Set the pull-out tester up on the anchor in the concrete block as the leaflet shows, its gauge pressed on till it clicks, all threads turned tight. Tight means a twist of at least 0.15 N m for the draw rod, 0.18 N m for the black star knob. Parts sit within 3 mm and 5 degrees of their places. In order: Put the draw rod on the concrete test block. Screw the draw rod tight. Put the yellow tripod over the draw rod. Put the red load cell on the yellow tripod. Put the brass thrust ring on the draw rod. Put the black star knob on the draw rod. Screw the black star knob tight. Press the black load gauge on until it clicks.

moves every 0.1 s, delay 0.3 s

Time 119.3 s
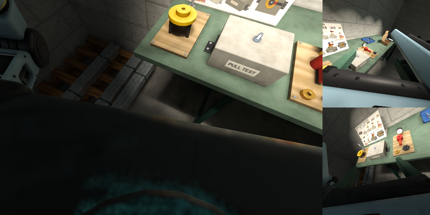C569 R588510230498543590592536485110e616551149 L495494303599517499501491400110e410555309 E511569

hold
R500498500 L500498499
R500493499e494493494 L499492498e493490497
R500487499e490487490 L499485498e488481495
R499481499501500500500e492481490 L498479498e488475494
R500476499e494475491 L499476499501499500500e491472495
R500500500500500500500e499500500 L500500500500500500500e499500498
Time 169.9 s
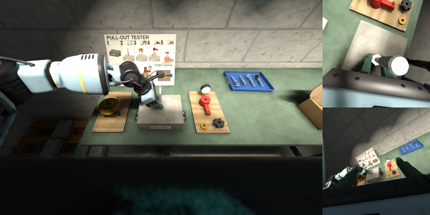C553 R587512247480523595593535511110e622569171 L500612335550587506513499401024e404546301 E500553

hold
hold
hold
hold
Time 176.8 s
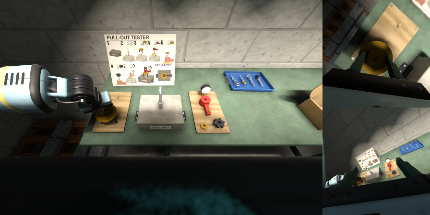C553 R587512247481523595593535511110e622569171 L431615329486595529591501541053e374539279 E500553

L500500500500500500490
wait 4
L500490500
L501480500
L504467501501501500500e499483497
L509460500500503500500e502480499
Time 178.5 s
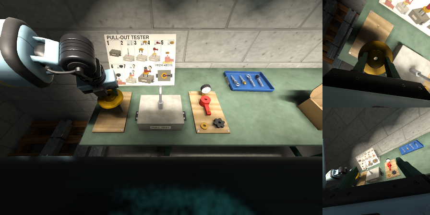C553 R587512247481523595593535511110e622569171 L449587330491595531596501527048e383525284 E500553

L543459504501511499500e531480510
L540466503501510499500e531484509
L540473503501510500500e531486508
L541483504500510500500e535491510
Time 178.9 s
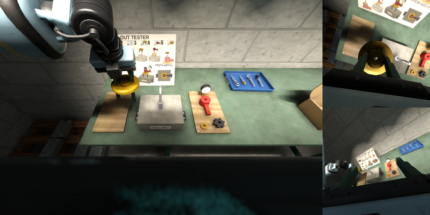C553 R587512247481523595593535511110e622569171 L469569333496595532600501508048e397515291 E500553

L543492504500509500500e534496510
L541502504501508500500e534500510
L528511503501505500500
L511518501500502499500
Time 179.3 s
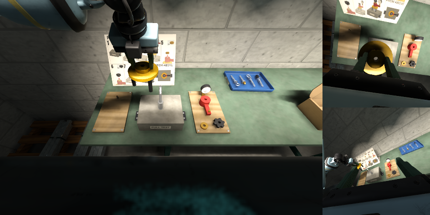C553 R587512248481523595593535511110e622569171 L487558334502595532600500493048e412509296 E500553

L501524500
L499527500
L500523500
L500516499
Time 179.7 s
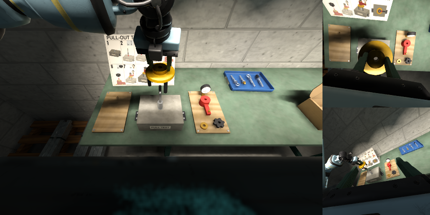C553 R587512247481523595593535511110e622569171 L499562336505595532599500485048e421511300 E500553

L500507499
hold
L500499499
hold
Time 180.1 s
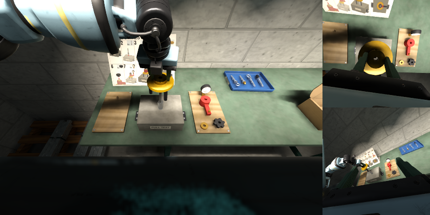C553 R587512247481523595593535511110e622569171 L499573336505595532599500485048e421516301 E500553

L500499500
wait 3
L500500499501499501500
L500501500501497501500
L500502500501495500500
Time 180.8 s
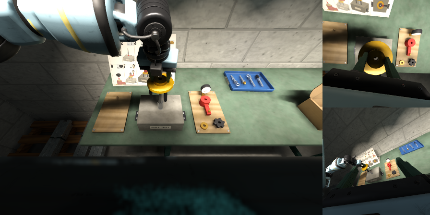C553 R587512247480523595593535511110e622569171 L499574336505595532599500485048e421517302 E500553

L499503501501494500500
L500505500
L500507500500498500500
L500509499
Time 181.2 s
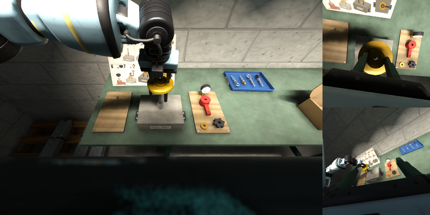C553 R587512247480523595593535511110e622569171 L499575336503594533600501490048e422517302 E500553

L500512499
L500517500
L500522500
L500525500
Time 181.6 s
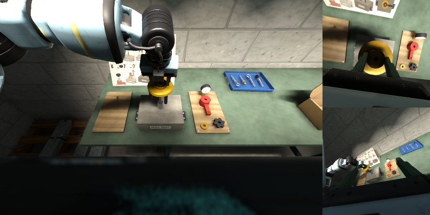C553 R587512247480523595593535511110e622569171 L499579336502594533600501493048e423518302 E500553

L500525500e503510503
L500522499e502507502
L500517499
L500513500
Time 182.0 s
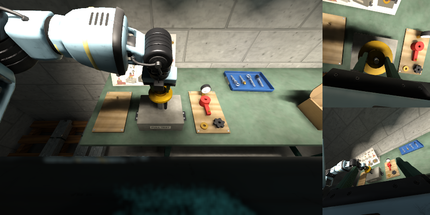C553 R587512247480523595593535511110e622569171 L499590336502594533600501493048e423524304 E500553

L500508500
L500504500
hold
L500499500
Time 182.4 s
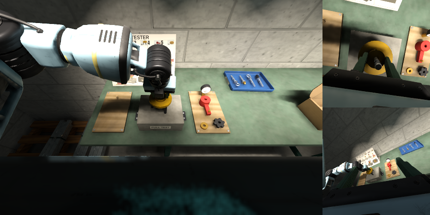C553 R587512248481523595593535511110e622569171 L499598336502594533600501493048e424527305 E500553

hold
hold
L500501500500500501520
hold
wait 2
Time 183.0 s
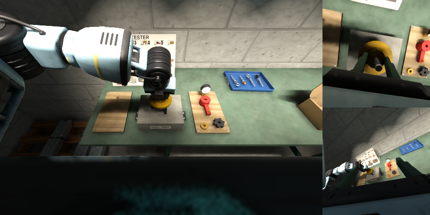C553 R587512248480523595593535511110e622569171 L499599336502594533600501493049e424528305 E500553

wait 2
L500500500500500500460
L500500500500500500460
L500500500500500500460
L500499500500500500460
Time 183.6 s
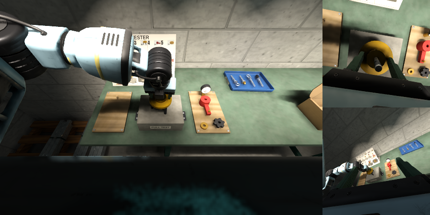C553 R587512248481523595593535511110e622569171 L499599336501594533600502493068e425528305 E500553

L500499500500500500490
L500499500500500500490
L500499500500500500490
L500498500
L499497500500496499500
L499497500500490499500
L500497500501485500500
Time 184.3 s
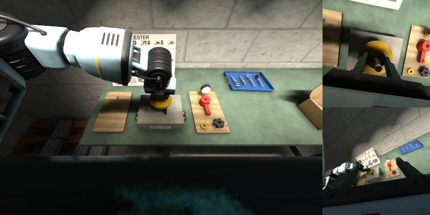C553 R587512248480523595593535511110e622569171 L499599336501594533600502493048e425528305 E500553

L500498500501482500500
L500498500500480500500
L499499500500480500500
L500499500500484500500
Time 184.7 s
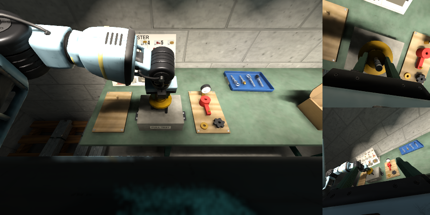C553 R587512247481523595593535511110e622569171 L499599336496594533599501510048e426528306 E500553

L500500500500490500500
L500500500501495500500
L500500500501498500500
hold
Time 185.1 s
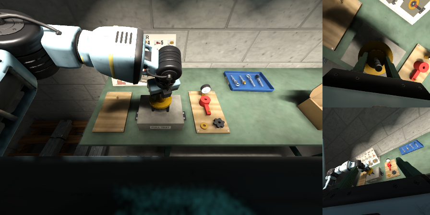C553 R587512248481523595593535511110e622569171 L498599336487594530593501536048e431528306 E500553

hold
L500500500500500500520
hold
hold
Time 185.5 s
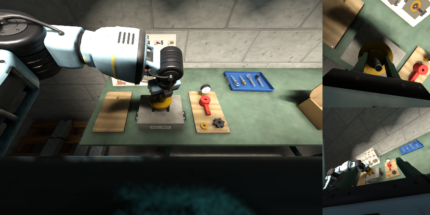C553 R587512248480523595593535511110e622569171 L499599336486594530592501539048e432529306 E500553

hold
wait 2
R504502508498500501475e508496508 L501495498
R509504518495500502500e517491516 L502488496
R515508533490499504500e518481514 L503478493
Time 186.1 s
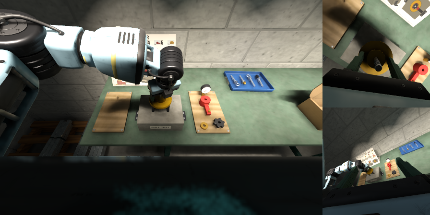C553 R587512248480523595593535511110e622569171 L499599336486594530592501539068e432529306 E500553

R520511546486499505500e514470505 L504469490
R519516553485500505500e513462506 L500464488500501500500
R517520555484501504500e518460515 L492466488499502500500e488478493
R513524555484502503500e521460526 L477473490499503500500
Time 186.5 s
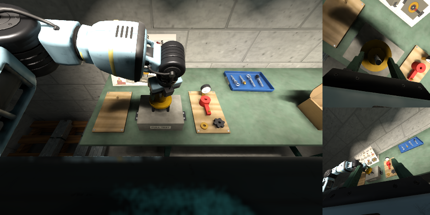C553 R592514258478532592591540508085e629561176 L499592334486594531592501539068e432523305 E500553

R509528555484502502500e522463536 L463483493500505500500
R505531554484502501500e522468545 L450493495500507500500
R502534553484503499500e521475554 L442498496499508500500
R499537551485504498500e518484562 L439499497499508500500
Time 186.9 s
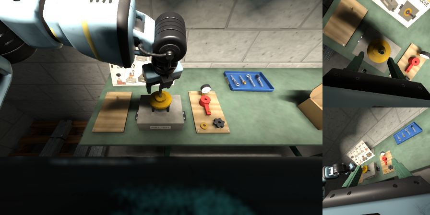C553 R598522279476550583589545498085e635547183 L495579330487594531593501536068e426517303 E500553

R497540550485504497500 L440500497499507500500
R495540546486504496500 L446498497500507500500
R492542544487504495500 L450500497500507500500
R489543542488504494500 L450499497500506500500
